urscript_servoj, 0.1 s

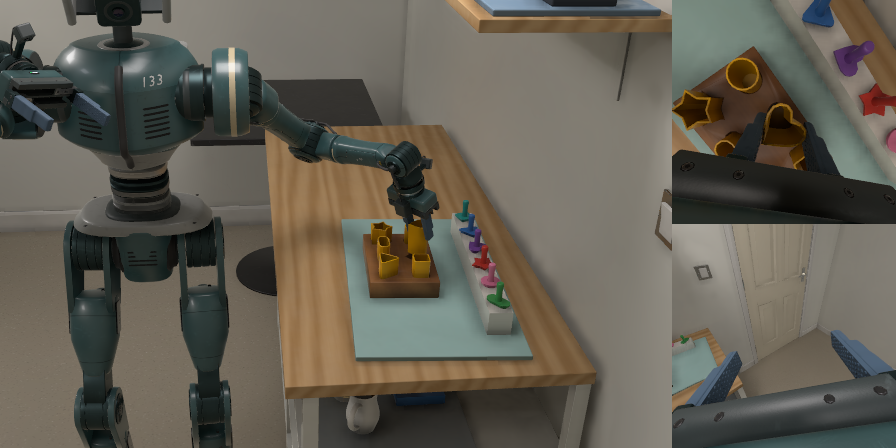R joints 68 25 -28 126 -119 83 12, 446 -26 1347, 61 72 -32, 79 -57 23, 110. L joints -47 28 65 112 -146 102 89, 50 630 927, -21 27 -94, 78 62 1, 44. Torso joints 485. Base. Camera 1718 244 1797, -89 10 -45, 10 99 2
servoj([1.1789, 0.4318, -0.4807, 2.1943, -2.0794, 1.4476, 0.2013]) # right
rq_move(0) # right
servoj([-0.8239, 0.4836, 1.1260, 1.9603, -2.5487, 1.7737, 1.5567]) # left
rq_move(154) # left
set_torso([0.485])
set_base([0.000, 0.000, 0.0000])

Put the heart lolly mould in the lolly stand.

servoj([-0.8221, 0.4803, 1.1176, 1.9549, -2.5536, 1.7631, 1.5546]) # left
rq_move(163) # left
set_base([0.000, 0.000, -0.0001])
